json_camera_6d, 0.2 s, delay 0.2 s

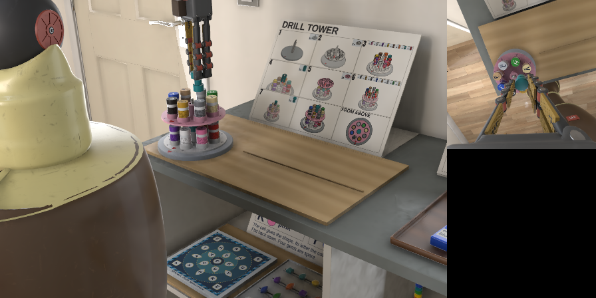R -61 -191 1297, 5 92 39, 53 31 -79, 32. Base. Camera 550, -5 -92 -40
{"arm": {"position": [-0.061, -0.191, 1.297], "rotation": [0.845, -0.249, 0.473, 0.532, 0.307, -0.789], "gripper": 0.032}, "base": [0.000, 0.000, 0.000]}

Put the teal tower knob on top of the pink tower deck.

{"arm": {"position": [-0.080, -0.189, 1.318], "rotation": [0.664, -0.321, 0.675, 0.746, 0.226, -0.626], "gripper": 0.022}, "base": [0.000, 0.000, 0.000]}
